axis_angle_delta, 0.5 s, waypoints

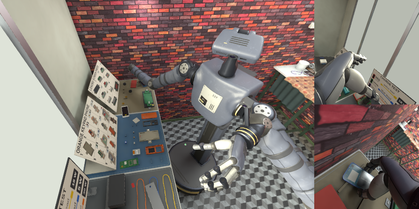R 102 -761 873, -1 0 -100, -99 13 1, 55, tips 15 11 124, 23 82 126, 6 82 126, -10 41 66, -21 39 60. L 483 245 1409, 80 -46 -38, -58 -73 -35, 96, tips 15 12 123, 21 -106 124, 4 -106 125, -13 -107 122, -28 -104 102. Base. Camera 678 314 1805, -39 -57 -72, -83 56 1

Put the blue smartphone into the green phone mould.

right position: 0.0 0.0 0.0; gripper: 3.2; thumb: 0.0 0.7 0.0; index: 0.0 -0.4 0.0; middle: 0.0 -0.3 -0.1; ring: 0.0 0.0 -0.5; little: 0.0 0.0 -0.3
left position: 0.0 0.0 0.0
base: 0.0 0.0 0.0
